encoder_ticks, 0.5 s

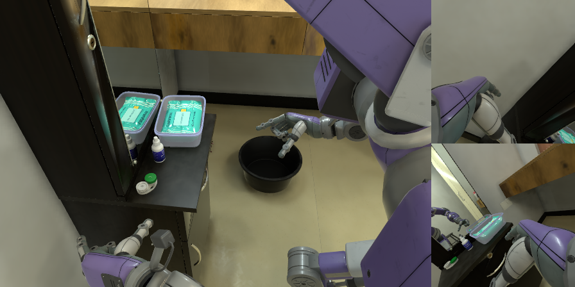R joints -40 21 27 128 38 14 74, 264 -359 56, 77 48 -43, 53 -85 0, 72, tips 15 -12 123, 16 105 124, 6 44 74, -10 40 66. L joints 42 7 -10 128 27 -64 64, 542 27 155, 27 -87 -42, -94 -34 9, 72, tips 15 12 123, 15 -105 124, 6 -44 74, -10 -41 66. Torso joints 200. Camera 314 318 661, 11 -73 -68, -99 -13 -2
1596,2289,2356,3504,2485,2210,2886,72,15,-12,123,16,105,124,6,44,74,-10,40,66,2529,2125,1940,3501,2350,1324,2773,72,15,12,123,15,-105,124,6,-44,74,-10,-41,66,200

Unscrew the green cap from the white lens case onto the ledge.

1875,2326,2269,3574,2383,1853,2911,72,15,-12,123,15,106,124,7,43,74,-10,40,66,2525,2125,1939,3496,2352,1332,2770,72,15,12,123,15,-106,124,7,-43,75,-10,-40,66,203
